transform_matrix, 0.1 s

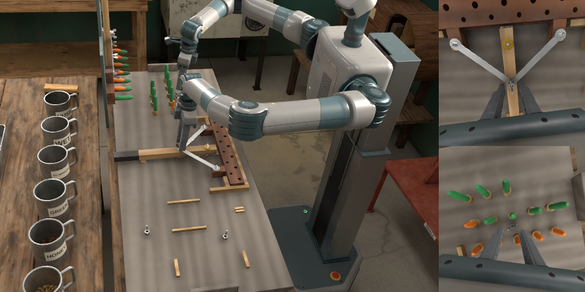R 573 -382 90, 13 -5 -99, -35 -94 0, 42. L 627 -3 78, 11 1 -99, -6 100 1, 36. Base. Camera 861 1321 1204, -21 -74 -64, -97 21 8
right matrix: 0.927 -0.352 0.132 0.573 -0.349 -0.936 -0.046 -0.382 0.140 -0.003 -0.990 0.090; gripper: 0.042
left matrix: -0.992 -0.062 0.107 0.627 -0.062 0.998 0.012 -0.003 -0.108 0.005 -0.994 0.078; gripper: 0.036
base: 0.000 0.000 0.000

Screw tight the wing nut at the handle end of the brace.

right matrix: 0.927 -0.352 0.131 0.573 -0.349 -0.936 -0.046 -0.382 0.139 -0.003 -0.990 0.090
left matrix: -0.998 -0.062 0.001 0.632 -0.062 0.998 0.000 -0.001 -0.001 0.000 -1.000 0.080
